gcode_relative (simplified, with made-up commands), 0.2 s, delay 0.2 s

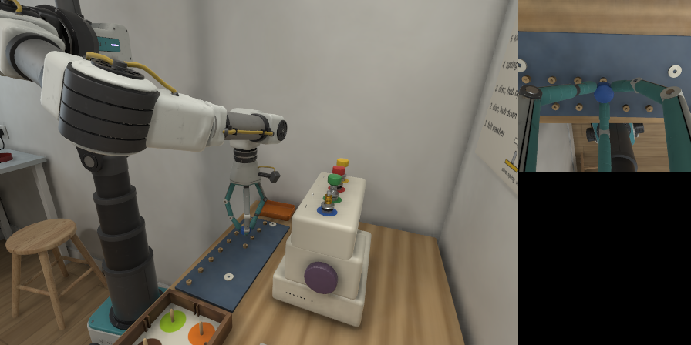R 438 -35 74, -1 0 -100, -66 -75 1, 23, tips 0 -18 199, 15 8 199, -16 9 199. Base. Camera 615 -671 500, -20 91 -36, 98 22 1

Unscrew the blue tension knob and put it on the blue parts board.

G91 G1 X-0.1 Y-0.2 Z-6.1 A0.0 B0.0 C0.0 S8.6
M100 (thumb) 0.0 -5.8 1.4
M100 (index) 8.1 4.0 3.0
M100 (middle) -9.9 4.2 4.0
